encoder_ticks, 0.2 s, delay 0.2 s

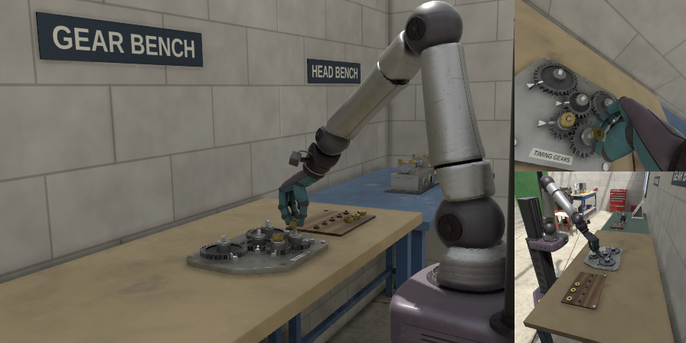R joints 19 13 -1 113 23 18 -31, 515 -124 936, 0 0 -100, 99 -15 0, 20, tips 15 26 124, 22 61 126, 5 62 125, -12 56 122, -28 58 109. Torso joints 597. Base. Camera -191 924 1241, 61 -78 -14, -79 -61 -3
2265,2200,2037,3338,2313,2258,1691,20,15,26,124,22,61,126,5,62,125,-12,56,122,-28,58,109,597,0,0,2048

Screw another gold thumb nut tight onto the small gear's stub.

2295,2207,2064,3343,2354,2247,1651,5,17,39,121,21,53,123,5,58,123,-12,56,122,-28,59,109,597,0,0,2048
